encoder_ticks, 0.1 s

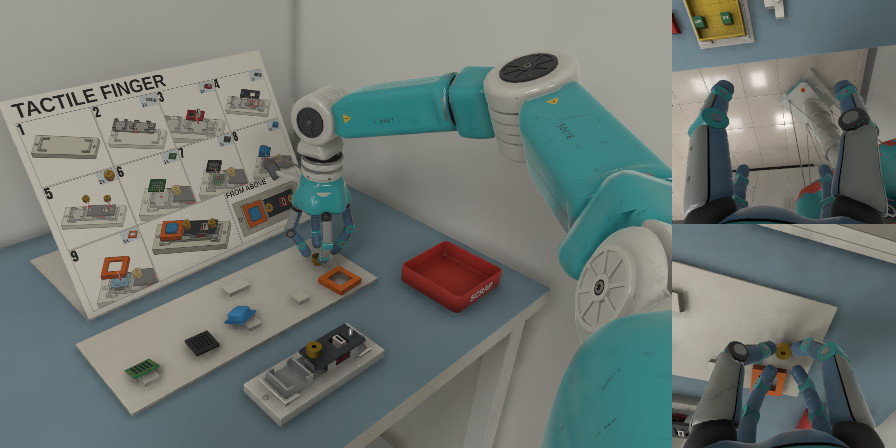R joints 17 95 -37 67 -76 72 -44, 320 -726 36, 0 0 -100, -93 -36 0, 28, tips 0 -20 123, 20 0 123, 0 21 123, -20 0 123. L joints 106 18 -66 74 -77 100 -9, 416 -50 260, 0 0 -100, 0 -100 0, 126, tips 0 73 123, 73 0 123, 0 -73 123, -73 0 123. Torso joints 472. Camera 208 36 536, 10 -85 -51, -99 -14 4
2240,3131,1624,2807,1188,2872,1549,28,0,-20,123,20,0,123,0,21,123,-20,0,123,3258,2253,1298,2895,1171,3187,1941,126,0,73,123,73,0,123,0,-73,123,-73,0,123,472

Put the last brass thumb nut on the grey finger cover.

2239,3113,1619,2802,1176,2856,1552,28,0,-21,123,21,0,123,0,21,123,-20,0,123,3258,2253,1298,2895,1171,3187,1941,126,0,73,123,73,0,123,0,-73,123,-73,0,123,472
